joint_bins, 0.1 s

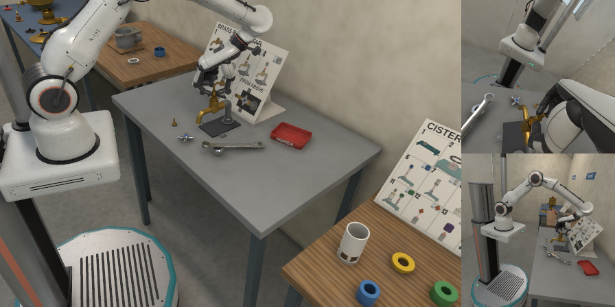R joints -13 40 78 -26 122 162, 538 149 982, -5 -1 -100, -97 23 5, 6, tips 25 44 155, 26 81 158, 9 62 105, -14 57 94, -30 55 85. Torso joints 561. Base. Camera 223 -875 1570, 28 73 -62, 94 -33 4

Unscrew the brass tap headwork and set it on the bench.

128 128 128 130 127 130 6 128 128 128 129 127 128 128 128 128 128 128 128 128 128 128 128 128 128 128
